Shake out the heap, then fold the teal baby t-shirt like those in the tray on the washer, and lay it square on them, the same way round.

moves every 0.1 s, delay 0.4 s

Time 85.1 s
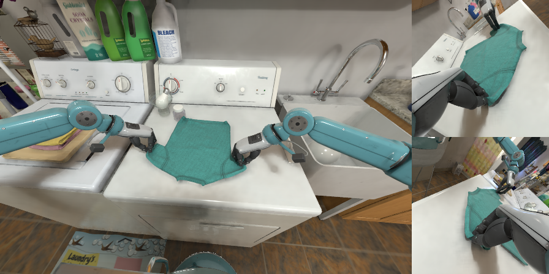C547 R535608320496600500401496512000t515537626i522549625m507550626e614561273 L446606333500600500415500448000t513459625i522450625m506451624e376549271

R511499499 L511501495
R511499500 L511501494500498500500
R512500500500500499500 L512501493
R513500500 L511500493500498500500
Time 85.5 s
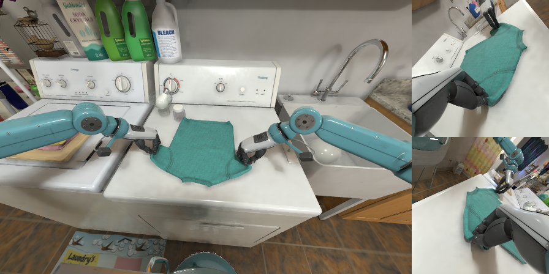C547 R539607320497600500401497512000t515537626i522549625m507550626e617560272 L451607331500600501416500446000t513459625i522450625m506451624e376549272

R512500500500500499500 L509500492
R510500499e505495496 L507500491500499500500
R507500497500500499500 L505500490
R504500495 L502500490
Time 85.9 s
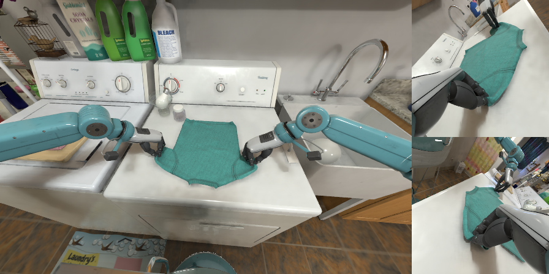C547 R544607319499600500401499512000t515537626i522549625m507550626e618559270 L456607328500600500418500443000t513458625i522450625m506451624e378550273

R501500493 L500500490
R500500492 L499501491
R500500494 L500501494
R500500496 L500500496
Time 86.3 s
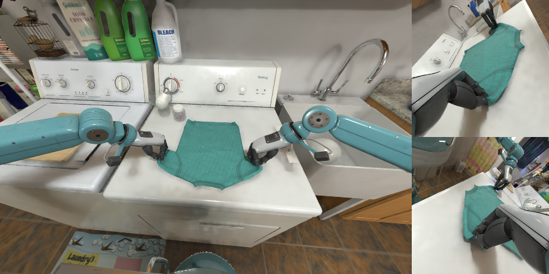C547 R548607318500600500401500512000t515537626i522549625m507550626e621558267 L459607324500600501418500442000t513458625i522450625m506451624e378550273

L500500498
hold
hold
hold
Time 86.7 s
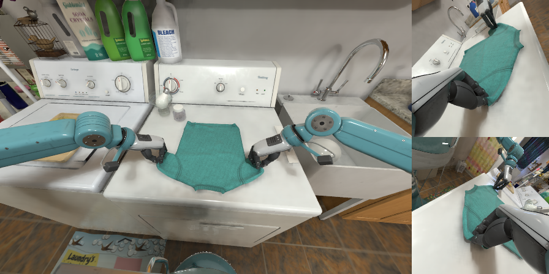C547 R548606316500600500401500512000t515537626i522549625m507550626e622557266 L459607321500600501418500442000t513458625i522450625m506451624e377550272

R500499500
R499497500
R497494500
R494491500
R492488501
R489485501500500499500
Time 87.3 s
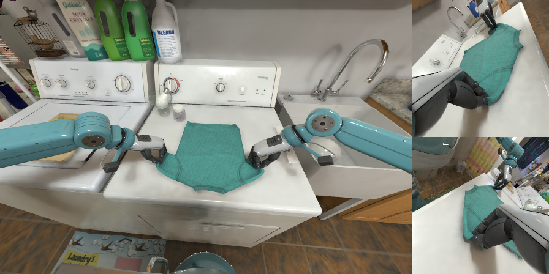C547 R548606315500600500401500512000t515537626i522549625m507550626e622557265 L459607321500600500418500442000t513458625i522450625m506451624e376550271

R486484501499500497500
R484484501499500495500
R482485502499500495500
R481486502500500495500
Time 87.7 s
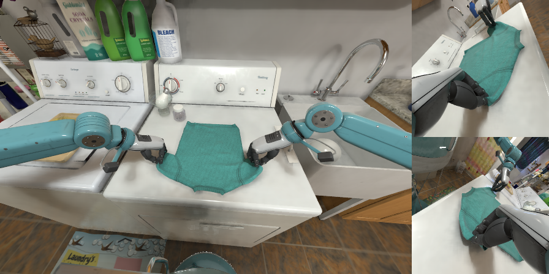C547 R545602316500600500401500512000t515537626i522549625m507550626e621556267 L459607321500600500418500442000t513458625i522450625m506451624e376550272

R480488502500500494500
R479491502499500494500
R477493502499500494500
R476494502500500493500e476488520
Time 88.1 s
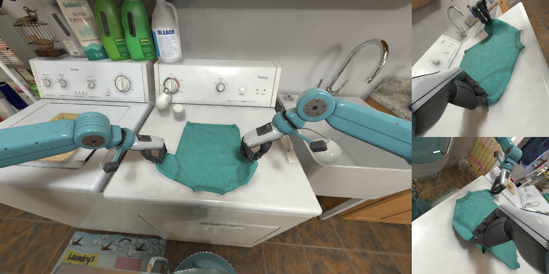C547 R538595316507600499401507512000t515537626i522549625m507550626e617553273 L459607321500600500418500442000t513458625i522450625m506451624e376550272

R476496502500500493500e473488520
R477497503499500493500e473490518
R478500503499500493500
R479502502499500493500
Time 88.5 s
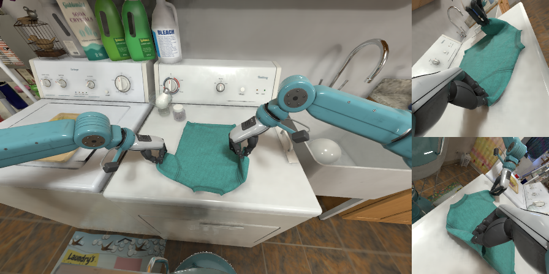C547 R529592317516599498402516512000t515537626i522549625m507550626e608550282 L459607321500600500418500442000t513458625i522450625m506451624e376550271

R480505501499500493500
R480507501500500493500
R481509502500500492500
R482511502499499492500
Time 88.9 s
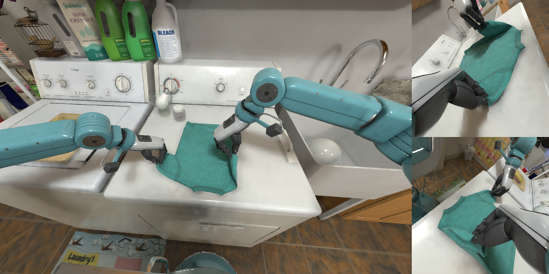C547 R520591318527596496404527512000t515537626i522549625m507550626e597546290 L459607321500600500418500442000t513458625i522450625m506451624e376550272

R482512501499500493500
R483513501500500494500
R485514501500500494500
R487515501500500495500
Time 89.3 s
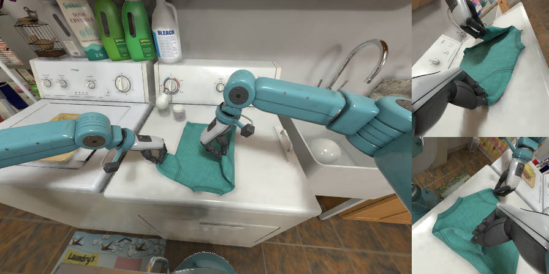C547 R512594319537593495408538511000t515537626i522549625m507550626e585545295 L459607321500600500418500442000t513458625i522450625m506451624e376550272

R489514501500500496500
R492511500500500497500
R495508500500500498500
R497505500
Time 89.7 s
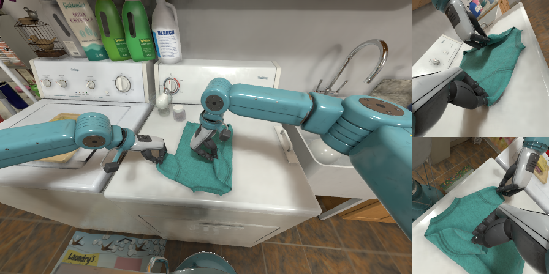C547 R506600319546589494412546511000t515537626i522549625m507550626e574546298 L459607321500600500418500442000t513458625i522450625m506451624e376550272

hold
hold
R500500500
hold
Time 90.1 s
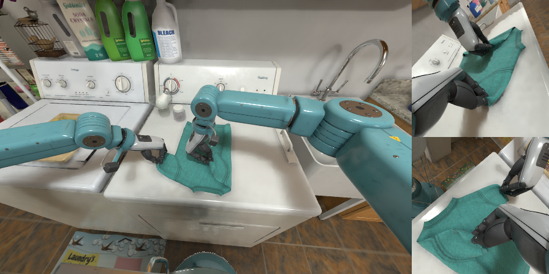C547 R503604320549587494414550511000t515537626i522549625m507550626e567547299 L459607321500600500418500442000t513458625i522450625m506451624e377550272

hold
R500500500499500499500
hold
hold
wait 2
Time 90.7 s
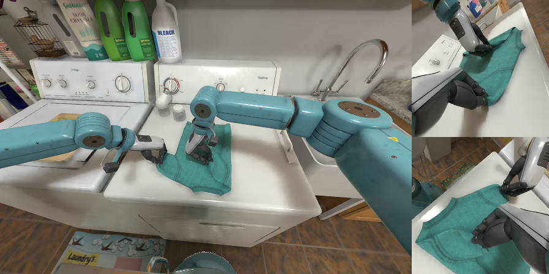C547 R503604320549587494414550511000t515537626i522549625m507550626e567548299 L459607321500600500418500442000t513458625i522450625m506451624e376550272

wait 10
R499500499
R497501498
R496501497
R495501496
R495501496
R495501496
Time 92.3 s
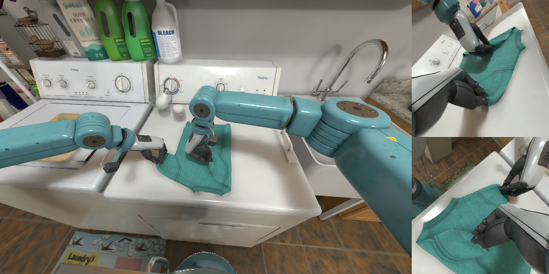C547 R503604319550586493414551510000t515537626i522549625m507550626e566548299 L459607321500600500418500442000t513458625i522450625m506451624e376550272

R495501496
R496501497
hold
hold
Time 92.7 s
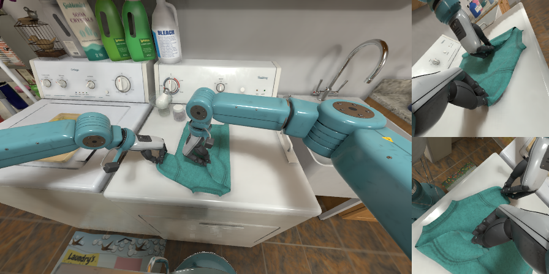C547 R501605318550586493414551510000t515537626i522549625m507550626e565548299 L459607321500600500418500442000t513458625i522450625m506451624e376550272

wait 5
R500499499501500501500t504536483i497479490m498490494e501496501
R499499499501500502500t502520491i498492496m498498497
R499499500500500505500t501500498i500510501m499511500
R499499500500500507500t501491499i500515501m499512500
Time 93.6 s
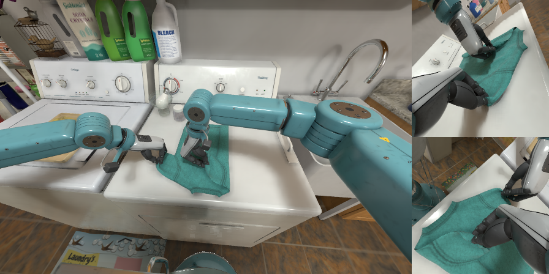C547 R499605317550586493414551510000t515537626i522549625m507550626e564548299 L459607321500600500418500442000t513458625i522450625m506451624e376550272

R498499500501500508500t501489500i500519501m499514501
R497500500501500509500i500510499m499508500
R495500500501500511500t500497500i500502499m500503500
R493500501502500513500
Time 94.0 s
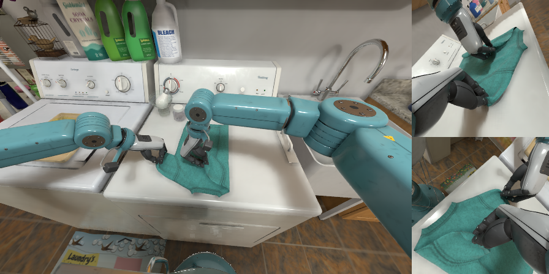C547 R499605317547588494413547511000t514538624i521552626m505553625e566547299 L459607321500600500418500442000t513458625i522450625m506451624e376550272

R492501501502500514500i500498500
R490501501502500514500
R489501502501500514500
R488501503501500514500
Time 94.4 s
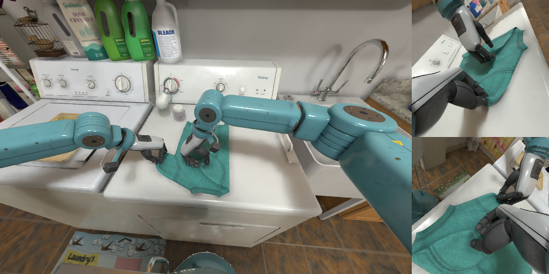C547 R497605317535594495407535511024t515528624i521567626m504566625e571550298 L459607321500600500418500442000t513458625i522450625m506451624e376550272

R487500503502500513500
R488497503502500510500
R491491502501500506500
R494486502500500502500
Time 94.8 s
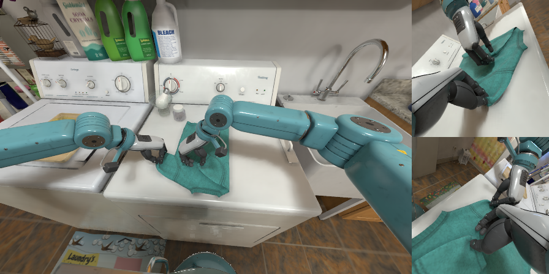C547 R492605317515599498402515512022t515528624i521565625m504566625e577556296 L459607321500600500418500442000t513458625i522450625m506451624e376550272

R499486501e500489502
R504486499500502500500
R512482498500504500500
R518477497500505500500
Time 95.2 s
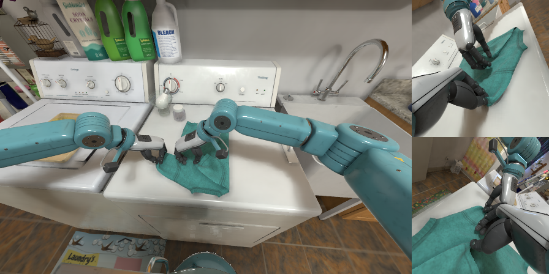C547 R487604319500600500401500512022t515528624i521565625m504566625e578560295 L459607321500600500418500442000t513458625i522450626m506451624e376550272

R526478495500507500500
R532482493500508500500 L500500500500499500500
R537485492499509500500
R540488491499509499500
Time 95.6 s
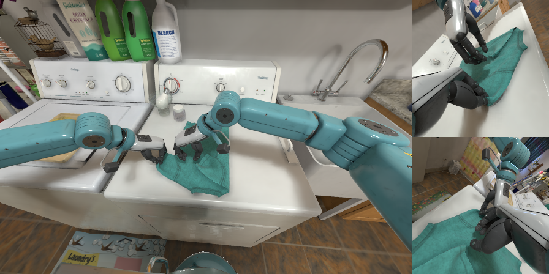C547 R488597318500600500401500515022t515528624i521565625m504566625e580555295 L459607321500600500418500442000t513458625i522450626m506451624e376550272

R542491491500509499500
R543493491500509500500e539493476
R543496491499509500500
R541498492499510500500
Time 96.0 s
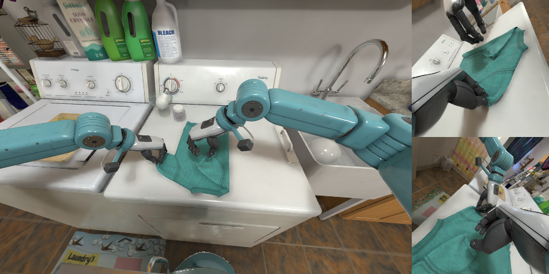C547 R501589316500600500403500526022t515528624i521565625m504566625e593552291 L459607321500600500419500442000t513458625i522450626m506451624e376550272

R541500492499510499500
R541500492500510499500
R538500493500509500500
R534500494500508500500
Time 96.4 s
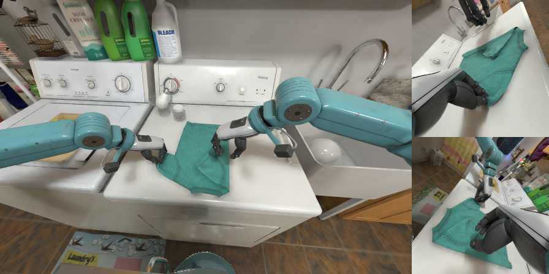C547 R519585312500600500408500539022t515528624i521565625m504566625e610549281 L459607321500600500419500442000t513458625i522450626m506451624e376550271

R525500496499506500500
R515500498499504499500
R507500499
hold
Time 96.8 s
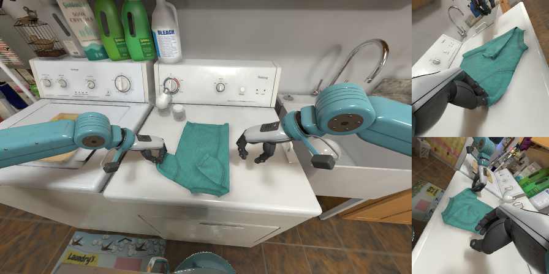C547 R536585309500600500414500552022t515528624i521565625m504566625e622548267 L459607321500600500419500442000t513458625i522450626m506451624e376550272

hold
hold
L500498500500501500500
L502495500500502500500
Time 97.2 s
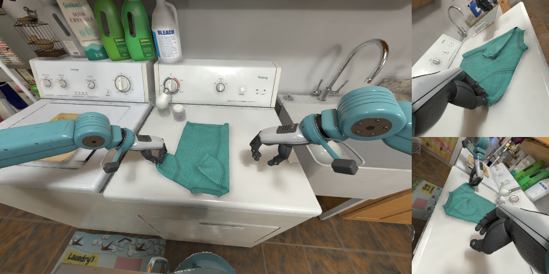C547 R544585307500600500418501557022t515528624i521565625m504566625e627548260 L459607321500600500419500442000t513458625i522450626m506451624e376550271

L504491500500504500500
L506488499500506500500
L507486499500507500500
L510484499499509501500e505491510
L512483499498511503500
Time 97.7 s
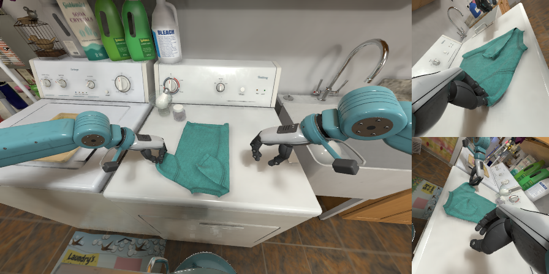C547 R544585307501600499418501557022t515528624i521565625m504566625e627548260 L459606321500600500418500443000t513458625i522450626m506451624e377550272

L514484499498512504500
L515485499498512504500
L516487498499512504500
L516489498499512504500
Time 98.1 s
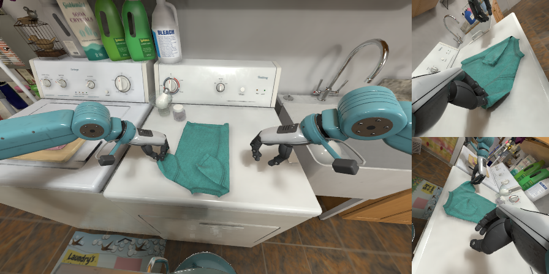C547 R544585307501600499418501557022t515528624i521565625m504566625e627548260 L462600320499600500412500452000t513458624i522450626m506451624e378548275

L517491498498512504500
L518492498499511505500
L519494498499511506500
L519495497499511506500
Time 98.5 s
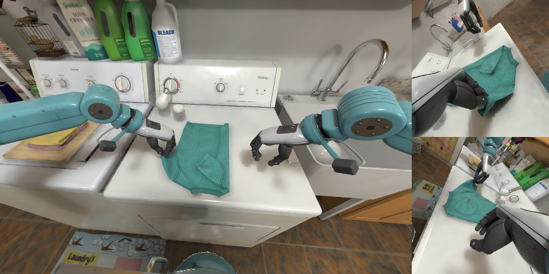C547 R544585307501600499418501557022t515528624i521565625m504566625e627548260 L468594320493600498406493468000t513458624i522450626m506451625e384545282

L519495498500511506500
L520496498500512506500
L520498497500512506500
L520500497500511506500
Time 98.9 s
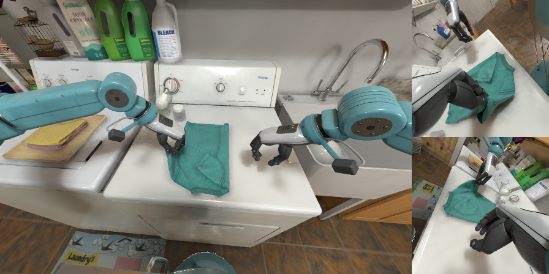C547 R544585307501600499418501557022t515528624i521565625m504566625e627548260 L475591319486599498402485485000t513458624i522450625m506451625e392543291

L520502497500511506500
L520504497501511506500
L520506497502511506500e528494511
L519508497502511507500
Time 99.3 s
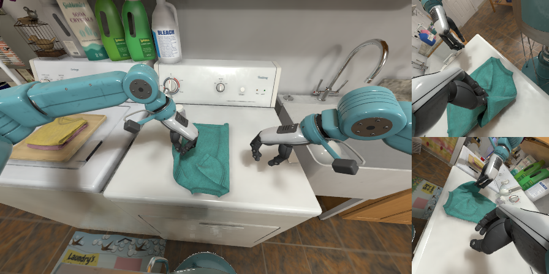C547 R544585307501600499418501557022t515528624i521565625m504566625e627548260 L483589318477597501403477502000t513458624i522450626m506450625e403541299

L520509497501511507500
L520512497501510507500
L521514497502510506500
L520516497503510506500
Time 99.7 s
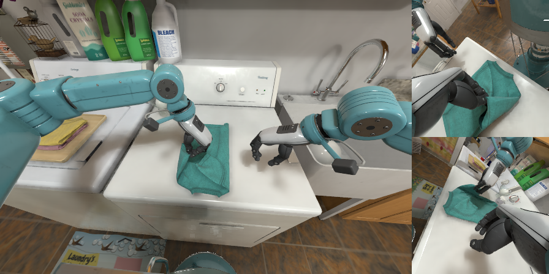C547 R544586307501600499418501557022t515528624i521565625m504566625e627548260 L491591317468595507407468517000t513457624i522450626m506450625e415540304

L518518497503508506500
L515517498502507504500
L512515499502505503500
L508511499501504502500
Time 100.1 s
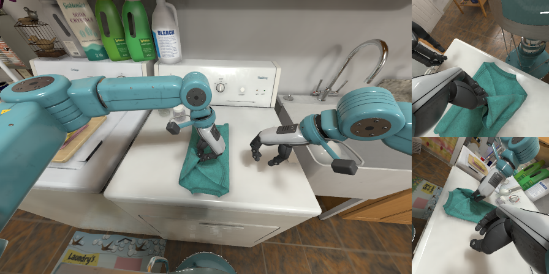C547 R544586307501600499418501557022t515528624i521565625m504566625e627548260 L500596316461591514414458530000t513457624i522450626m506450625e429540308

L505507499
hold
L501501500
hold
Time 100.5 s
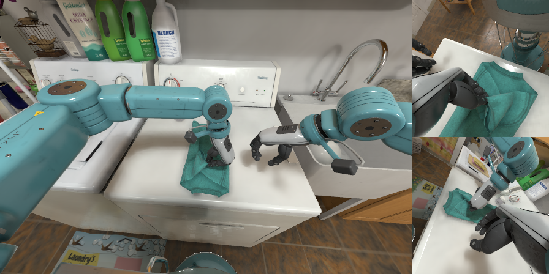C547 R544586307501600499418501557022t515528624i521565625m504566625e627548260 L506602315456587521421451537000t513457624i522450626m506450625e439543309

hold
hold
hold
L500500500500500501500
hold
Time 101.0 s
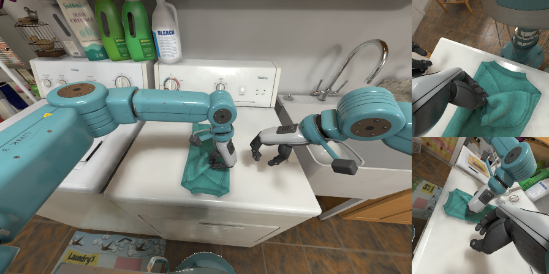C547 R544586307501600499418501557022t515528624i521565625m504566625e627548260 L507604315456587522422450538000t513457624i522450626m506450625e441544309

L502500499
L503500499
L505500498
L507501498
L508501498
L507501498
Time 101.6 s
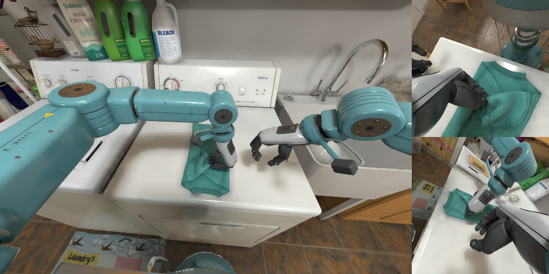C547 R544586307501600499418501557022t515528624i521565625m504566625e627548260 L508604315455586522422450538000t513457624i522450626m506450625e442544309

L506500498
L504500498
L502500499
hold
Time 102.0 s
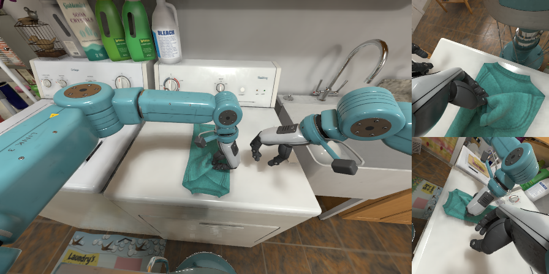C547 R544586307501600499418501557022t515528624i521565625m504566625e627548260 L510605314455586522422450538000t513457624i522450626m506450625e444544309

hold
hold
hold
L501500500499500498500t506468483i496523488
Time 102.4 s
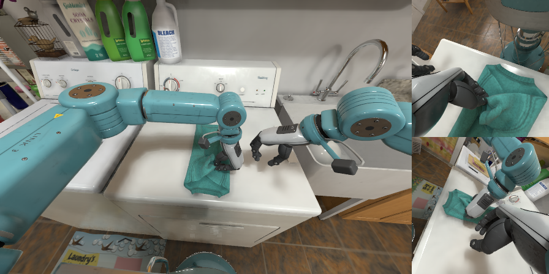C547 R544586307501600499418501557022t515528624i521565625m504566625e627548260 L512605314455586522422450538000t513457624i522450626m506450625e446544309

L501499500499500496500t505478489i497515493m499506496
L501499501498500495500t503498498i499496500m499493500
L501499501497499494500t502513500i498491499m499488500
L501500502496498492500t502516501i497484500m499486500e487504500
L502500503495497490500t503517501i498484499m500489500
L503501504495496488500t501507500i500492500m500495500
L505501504494496487500t500501500m500499500
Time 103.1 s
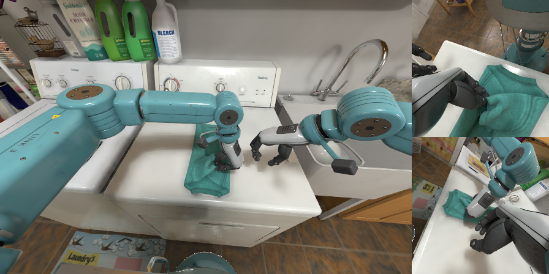C547 R544586307501600499418501557022t515528624i521565625m504566625e627548260 L513605314459589521420454539000t513457623i524450625m505448625e444545309

L506501504495495487500m500501500
L507501505495493487500t500498500i500501500
L508500505495493487500t500499500
L507499505496493487500
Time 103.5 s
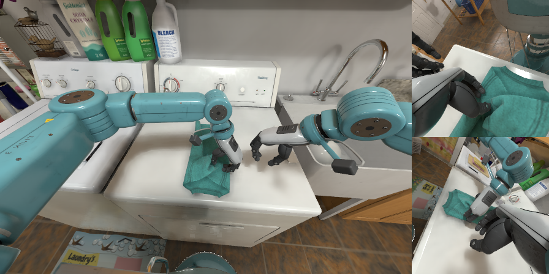C547 R544586307501600499418501557022t515528624i521565625m504566625e627548260 L514605315471595513413469538025t516474624i521433625m504433625e438548309

L506499504497494489500
L505497503498495492500
L503491502499495495500
L500486502499495498500
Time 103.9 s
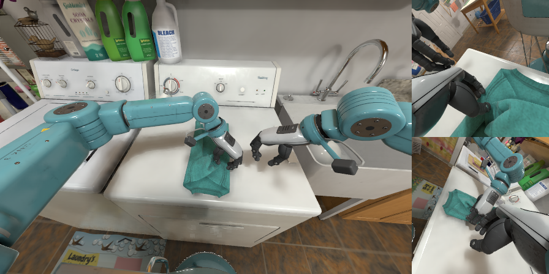C547 R544586307501600499418501557022t515528624i521565625m504566625e627548260 L518605316489599504406489532022t515472624i521434625m504434625e432554307

L498486501500496500500
L495487501500496501500e494488501
L489483502500495501500
L483479503500492501500
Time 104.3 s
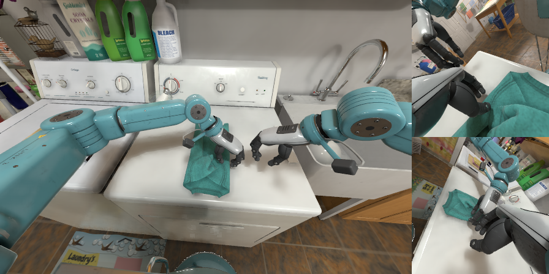C547 R544586307501600499418501557022t515528624i521565625m504566625e627548260 L520603317502600500403501524022t515472624i521434625m504434625e428558306

L477479503500490501500
L472483503500488501500
L468486504500488501500
L465488504500488500500
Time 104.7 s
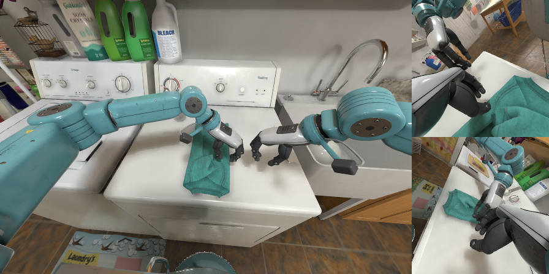C547 R544586307501600499418501557022t515528624i521565625m504566625e627548260 L518597318501600500401501517022t515472624i521434625m504434625e425553306

L463491504500487500500
L463494504500487500500e465492482
L464497504500487500500
L465499504499488500500
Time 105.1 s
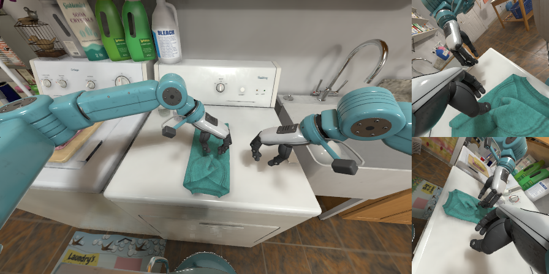C547 R544586307501600499418501557022t515528624i521565625m504566625e627548260 L506589320500600501400500501022t515472624i521434625m504434625e414548304

L466500504499488500500
L467500504500488501500
L469500503500488501500
L473500502500489500500
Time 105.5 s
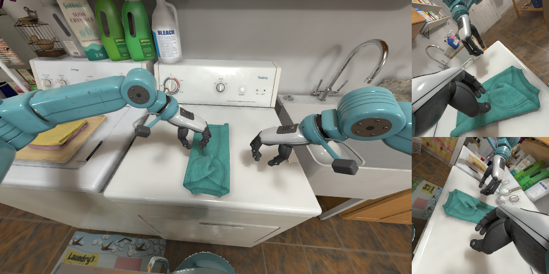C547 R544586307501600499418501557022t515528624i521565625m504566625e627548260 L491586321500600501402501481022t515472624i521434625m504434625e399546296

L480500502500492500500
L488500502500496500500
L495500501
hold
